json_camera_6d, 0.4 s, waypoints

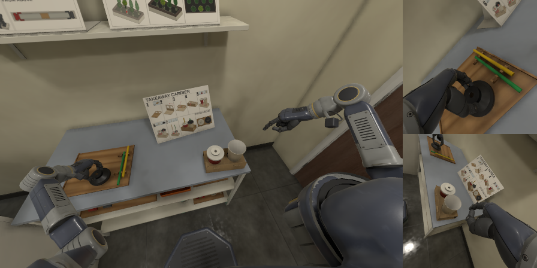R 346 -8 588, 0 66 75, -85 -40 35, 0, tips 33 78 95, 29 110 122, 6 40 64, -10 37 59, -22 37 55. L -542 205 694, 0 66 75, -1 75 -66, 40, tips 15 -19 125, 24 -73 125, 7 -74 125, -10 -40 60, -21 -41 54. Base. Camera 719, 0 -66 -75
{"right": {"position": [0.346, -0.008, 0.588], "rotation": [-0.533, 0.634, -0.560, -0.846, -0.399, 0.354], "gripper": 0.000, "thumb": [0.033, 0.078, 0.095], "index": [0.029, 0.110, 0.122], "middle": [0.006, 0.040, 0.064], "ring": [-0.010, 0.037, 0.059], "little": [-0.022, 0.037, 0.055]}, "left": {"position": [-0.542, 0.205, 0.694], "rotation": [1.000, 0.011, -0.009, -0.014, 0.751, -0.660], "gripper": 0.040, "thumb": [0.015, -0.019, 0.125], "index": [0.024, -0.073, 0.125], "middle": [0.007, -0.074, 0.125], "ring": [-0.010, -0.040, 0.060], "little": [-0.021, -0.041, 0.054]}, "base": [0.000, 0.000, 0.000]}

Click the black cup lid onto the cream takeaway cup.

{"right": {"position": [0.346, -0.008, 0.588], "rotation": [-0.533, 0.634, -0.559, -0.846, -0.399, 0.354], "gripper": 0.000, "thumb": [0.033, 0.078, 0.095], "index": [0.029, 0.109, 0.121], "middle": [0.006, 0.040, 0.064], "ring": [-0.010, 0.038, 0.059], "little": [-0.022, 0.037, 0.055]}, "left": {"position": [-0.472, 0.173, 0.673], "rotation": [1.000, 0.018, -0.015, -0.023, 0.750, -0.661], "gripper": 0.025, "thumb": [0.016, -0.028, 0.123], "index": [0.024, -0.068, 0.124], "middle": [0.006, -0.070, 0.124], "ring": [-0.010, -0.041, 0.057], "little": [-0.021, -0.042, 0.051]}, "base": [0.000, 0.000, 0.000]}
